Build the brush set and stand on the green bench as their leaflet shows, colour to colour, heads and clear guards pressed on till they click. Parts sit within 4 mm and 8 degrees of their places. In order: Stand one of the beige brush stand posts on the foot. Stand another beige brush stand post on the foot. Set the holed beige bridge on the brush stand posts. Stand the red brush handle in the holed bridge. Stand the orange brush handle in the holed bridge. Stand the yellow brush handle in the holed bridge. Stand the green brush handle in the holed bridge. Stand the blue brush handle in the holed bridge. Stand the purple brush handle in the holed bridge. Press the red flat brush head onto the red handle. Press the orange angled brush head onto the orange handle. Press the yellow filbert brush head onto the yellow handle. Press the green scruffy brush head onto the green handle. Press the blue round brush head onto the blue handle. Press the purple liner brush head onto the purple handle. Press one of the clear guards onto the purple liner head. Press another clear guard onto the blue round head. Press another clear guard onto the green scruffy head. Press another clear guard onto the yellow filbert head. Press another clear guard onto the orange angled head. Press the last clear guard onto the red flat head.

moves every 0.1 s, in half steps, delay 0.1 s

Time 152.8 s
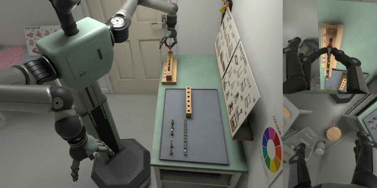C545 R434670344501600500571500570126t500425645i523574647m500574647r477574647e362581351 L526730616493600501599507487007t500512644i523422645m500487645r477422645e472620592

L496500500
L494500497
hold
hold
hold
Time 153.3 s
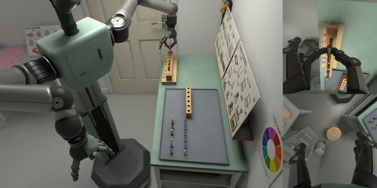C545 R434670344500600500571500570126t500425645i523574647m500574647r477574647e362581351 L526730616493600501599507487007t500512644i523422645m500487645r477422645e471620592

L498504500
L498512500
L498514500
L498514500
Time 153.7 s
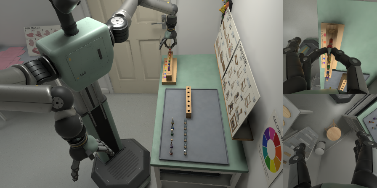C545 R434670344501600500571500570126t500425645i523574647m500574647r477574647e362581351 L526733616493600501599507487007t500512644i523422645m500487645r477422645e472621592

L498512500
L496512500
L496514500
L496516500
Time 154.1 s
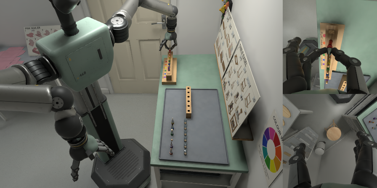C545 R434670343501600500571500570126t500425645i523574647m500574647r477574647e362581351 L526735615493600501599507487007t500512644i523422645m500487645r477422645e473623592

L498516502
L498518502
L498516502
hold
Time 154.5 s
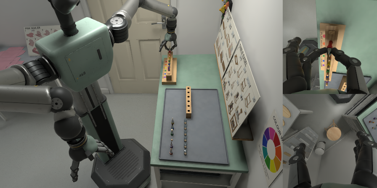C545 R433671343501600500571500570126t500425645i523574647m500574647r477574647e362581351 L526737616493600501599507487007t500511644i523422645m500487645r477422645e474623592

L498512500
hold
L498510500t500485493m500523489r500501500
L498508502t500495498m500508497r500501500
L500504502t500501500m500501500r500499500
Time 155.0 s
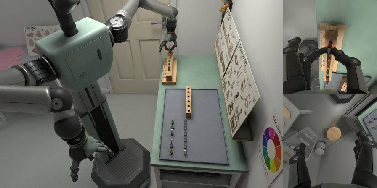C545 R433671343501600500571500570126t500425645i523574647m500574647r477574647e362581351 L526737615493600501599507487008t500511644i523422645m500486645r477422645e474623592

L500502502m500501500r500499500
L498500500t500501500m500501500
L496498500t500501500m500500499
L496494500t500503500m500498500
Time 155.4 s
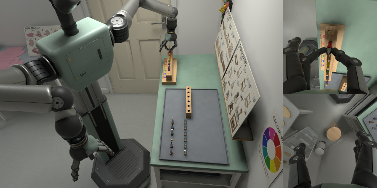C545 R434670344500600500571500570126t500425645i523574647m500574647r477574647e362581351 L526737616493600501599507487011t500513644i523422645m500484646r477421645e474623592

L496480500t500510500i500492496m500493500r500492496e492498501
L496462498t500516501i500484491m500488501r500486492
L496438496t500516501i500483490m500487501r500483489
L495424490t500513501i500485490m500489501r500485490
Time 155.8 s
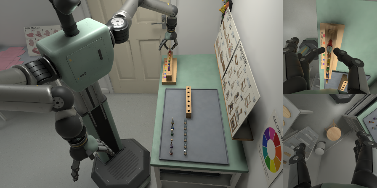C545 R434670344500600500571500570126t500425645i523574647m500574647r477574647e361582352 L526731615493600501599507487030t500524644i523412640m500476646r477412640e470619592

L493442463i500490493r500490492
L494472435i500493495m500498500r500494495e478490504
L493496415r500496497e482502504
L492510403e492496501
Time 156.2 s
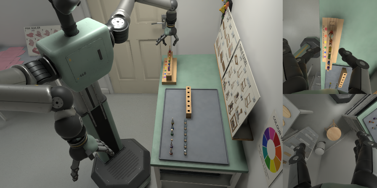C545 R434670344501600500571500570126t500425645i523574647m500574647r477574647e362581351 L525721605493600501599507487047t500533645i523399630m500468647r477399631e465615593

L489516395i500498498e502492498
L487514392
L487514394
L489514397
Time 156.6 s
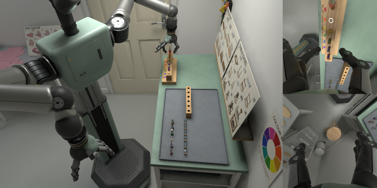C545 R434670344500600500571500570126t500425645i523574647m500574647r477574647e362581351 L523724582493600502599508487047t500533645i523399631m500468646r477397629e466615593

L489516395
L491516395e537524495
L491516395e545526492
L491516397e555522487
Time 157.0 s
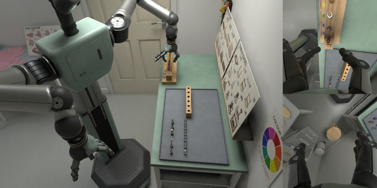C545 R434670344501600500571500570126t500425645i523574647m500574647r477574647e362581351 L521728559493600501599507487047t500533645i523399631m500468646r477397629e474619591

L487516394e566520480
L487514396e571520474
L489514397e577524467
L489514397e584526457
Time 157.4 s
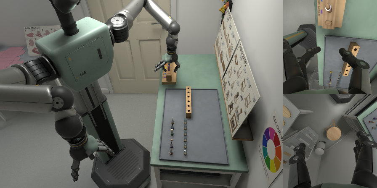C545 R434671344500600500571500570126t500425645i523574647m500574647r477574647e362582351 L519732536493600502599508487047t500533645i523399631m500468646r477397629e490624586

L491514397e591528448
L489516397
L489514395
L489514395
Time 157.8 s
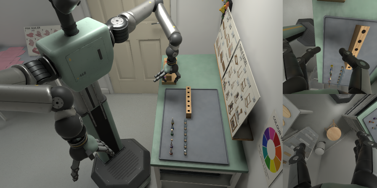C545 R434670344500600499571500570126t500425645i523574647m500574647r477574647e361581351 L517736513493600502599508487047t500533645i523399631m500468646r477397629e509629572

L489514395
L489516395
L489516395
L489514395e560520391
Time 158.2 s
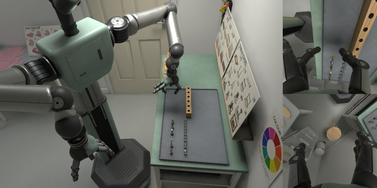C545 R434670344500600499571500570126t500425645i523574647m500574647r477574647e361581351 L515740489493600502599508487047t500533645i523399631m500468646r477397629e526636551

L489514397498502500500e550514388
L489514397e540514387
L489514397
L489514395
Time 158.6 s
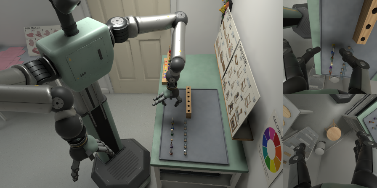C545 R434670344500600500571500570126t500425645i523574647m500574647r477574647e361581351 L513743466492600501599508486047t500533645i523399631m500468646r477397629e535639526

L489514397
L489514395
L489514397
L491516397
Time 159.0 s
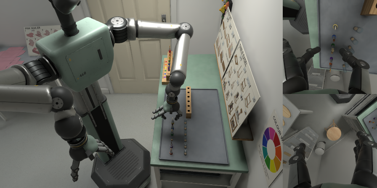C545 R434670343501600500571500570126t500425645i523574647m500574647r477574647e361581351 L511747443492600502599508486047t500533645i523399631m500468646r477397629e536644502

L491514397e483512394
L491514399
L491516401
L490518409
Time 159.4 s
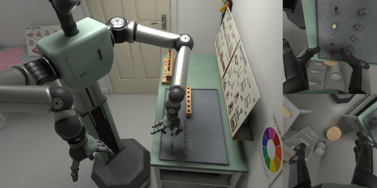C545 R434670343501600500571500570126t500425645i523574647m500574647r477574647e361581351 L509751420492600502599508486047t500533645i523399631m500468646r477397629e531647480

L492520433
L497518464
L499510486
hold
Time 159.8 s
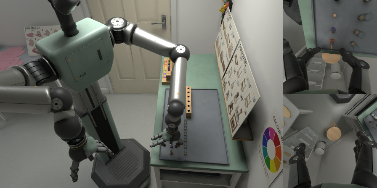C545 R433671343501600500571500570126t500425645i523574647m500574647r477574647e361581352 L508755406492600502599508486047t500533645i523399631m500468646r477397629e526650470

hold
hold
hold
hold
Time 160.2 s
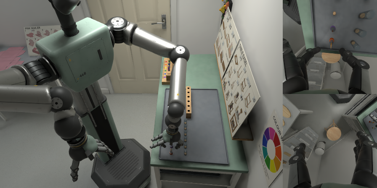C545 R434670343501600500571500570126t500425645i523574647m500574647r477574647e361581351 L508755406493600501599507486047t500533645i523399631m500468646r477397629e526650470

L500498504
hold
hold
hold
